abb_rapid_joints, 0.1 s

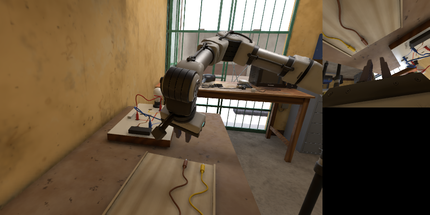R joints 16 109 -103 101 100 -109 6, 677 146 112, 2 -58 -82, 96 -22 18, 22. Torso joints 594. Base. Camera 610 628 360, 27 -91 -31, -96 -29 3
MoveAbsJ [16.4,108.7,-103.1,100.9,99.5,-108.7,6.0], vmax, fine, tool0;
g_MoveTo 21.9;
Set_torso [594.2];
Set_base [0.0,0.0,0.0];

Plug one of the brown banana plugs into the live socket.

MoveAbsJ [8.0,109.5,-110.2,96.2,102.4,-109.6,0.5], vmax, fine, tool0;
Set_base [-0.1,0.0,0.0];
